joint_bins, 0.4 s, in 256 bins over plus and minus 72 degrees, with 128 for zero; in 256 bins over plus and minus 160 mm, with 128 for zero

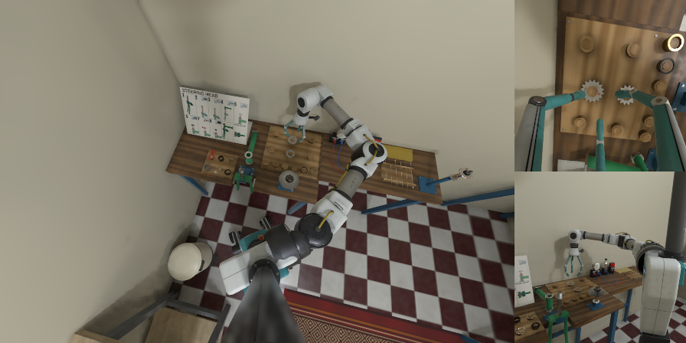R joints 92 71 -86 79 -91 91 66, 550 -480 875, -1 1 -100, -52 85 1, 67, tips 0 -40 200, 35 20 199, -35 20 200. Torso joints 284. Base. Camera 108 -33 1782, 33 -14 -93, -41 -91 0

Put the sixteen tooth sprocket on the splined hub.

123 126 121 124 129 116 136 98 128 128 128 128 128 128 128 128 128 128 128 128 128
